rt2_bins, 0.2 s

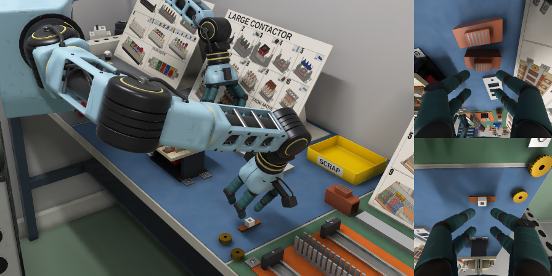R 406 -355 54, -12 40 -91, -96 -29 0, 25, tips 19 -20 131, 19 21 131, -19 20 131, -19 -20 131. L 499 -5 80, 3 -37 -93, 99 10 0, 43, tips 19 29 131, 19 -30 131, -19 -30 131, -19 29 131. Base. Camera 9 -1178 681, 31 83 -47, 94 -34 3

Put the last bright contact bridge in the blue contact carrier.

0 128 128 128 128 128 128 197 128 128 128 128 128 128 128 128 128 128 128 128 128 128 128 128 128 128 157 128 128 128 128 128 128 128 128 128 128 128 128 128 128 128
